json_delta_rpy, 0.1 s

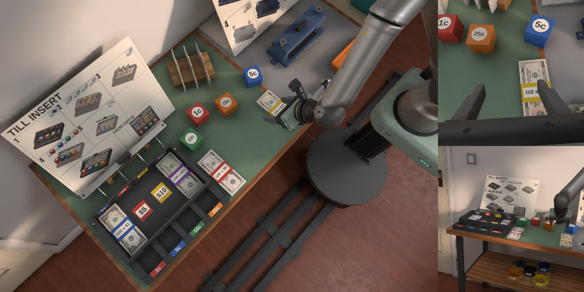R 356 -330 104, 1 -62 -78, -100 -2 0, 77. Base. Camera 811 -143 1038, -24 -23 -94, -70 71 1

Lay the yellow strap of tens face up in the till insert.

{"base": {"forward": -14.8, "left": 0.0, "turn_left": 0.0}}
